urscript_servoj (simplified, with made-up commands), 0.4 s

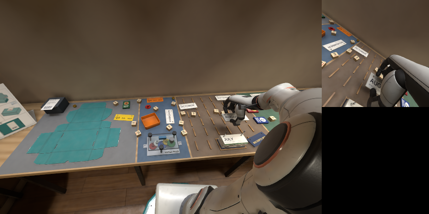R joints 40 -5 120 26 52 -84, 492 -217 909, 0 1 -100, 99 11 1, 29, tips 23 32 157, 23 101 159, 9 64 90, -14 60 80, -31 59 73. Torso joints 362. Base. Camera 23 158 1433, 72 2 -69, 3 -100 0
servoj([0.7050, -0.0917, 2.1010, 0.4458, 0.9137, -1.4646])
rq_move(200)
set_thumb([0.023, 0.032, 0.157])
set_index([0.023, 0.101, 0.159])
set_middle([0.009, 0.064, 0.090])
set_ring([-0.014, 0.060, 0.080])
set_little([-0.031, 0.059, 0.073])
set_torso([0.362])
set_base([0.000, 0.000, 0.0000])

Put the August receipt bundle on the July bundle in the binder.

servoj([0.8857, 0.0076, 1.9865, 0.4197, 1.0511, -1.6460])
rq_move(229)
set_thumb([0.023, 0.038, 0.156])
set_index([0.024, 0.095, 0.157])
set_little([-0.030, 0.059, 0.073])
